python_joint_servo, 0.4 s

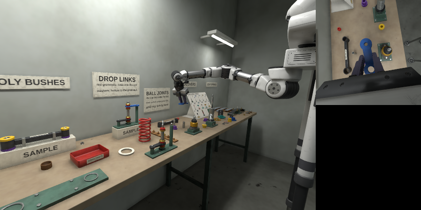R joints 29 107 -101 83 -92 105 137, 817 6 971, 2 -50 -86, -100 -5 0, 25. Torso joints 621. Base. Camera 192 983 1119, 67 -73 -15, -74 -68 2
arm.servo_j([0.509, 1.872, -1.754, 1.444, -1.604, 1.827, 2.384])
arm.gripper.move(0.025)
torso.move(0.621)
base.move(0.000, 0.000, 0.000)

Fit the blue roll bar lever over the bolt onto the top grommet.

arm.servo_j([0.305, 1.893, -1.799, 1.388, -1.498, 1.861, 2.548])
arm.gripper.move(0.000)
